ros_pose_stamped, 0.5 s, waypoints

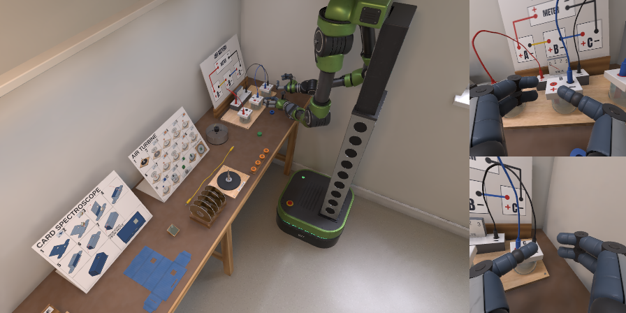R 455 -234 977, 90 -43 -6, -40 -88 27, 26, tips 0 -23 129, 12 21 131, -12 21 130. L 474 -47 937, 100 6 0, 6 -96 -28, 26, tips 0 22 129, 12 -21 130, -12 -21 131. Base. Camera -161 1421 2138, 34 -59 -73, -87 -48 -2
right_pose: {position: {x: 0.4546, y: -0.2336, z: 0.9767}, orientation: {x: 0.726, y: -0.063, z: 0.642, w: 0.239}}
right_gripper: {position: 0.0264}
right_thumb: {thumb_x: 0.0000, thumb_y: -0.0225, thumb_z: 0.1294}
right_index: {index_x: 0.0115, index_y: 0.0210, index_z: 0.1305}
right_middle: {middle_x: -0.0115, middle_y: 0.0210, middle_z: 0.1304}
left_pose: {position: {x: 0.4742, y: -0.0473, z: 0.9366}, orientation: {x: -0.703, y: 0.079, z: -0.697, w: 0.120}}
left_gripper: {position: 0.0259}
left_thumb: {thumb_x: 0.0000, thumb_y: 0.0222, thumb_z: 0.1294}
left_index: {index_x: 0.0115, index_y: -0.0208, index_z: 0.1303}
left_middle: {middle_x: -0.0115, middle_y: -0.0209, middle_z: 0.1305}
base: {forward: 0.0000, left: 0.0000, turn_left: 0.000}

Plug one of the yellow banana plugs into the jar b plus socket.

right_pose: {position: {x: 0.4430, y: -0.1750, z: 0.9797}, orientation: {x: 0.767, y: 0.184, z: 0.514, w: 0.337}}
right_gripper: {position: 0.0266}
right_thumb: {thumb_x: 0.0000, thumb_y: -0.0226, thumb_z: 0.1293}
right_index: {index_x: 0.0115, index_y: 0.0209, index_z: 0.1303}
right_middle: {middle_x: -0.0115, middle_y: 0.0209, middle_z: 0.1303}
left_pose: {position: {x: 0.4574, y: 0.0798, z: 0.9538}, orientation: {x: -0.667, y: 0.351, z: -0.606, w: 0.255}}
left_gripper: {position: 0.0255}
left_thumb: {thumb_x: 0.0000, thumb_y: 0.0220, thumb_z: 0.1296}
left_index: {index_x: 0.0115, index_y: -0.0206, index_z: 0.1303}
left_middle: {middle_x: -0.0115, middle_y: -0.0202, middle_z: 0.1306}
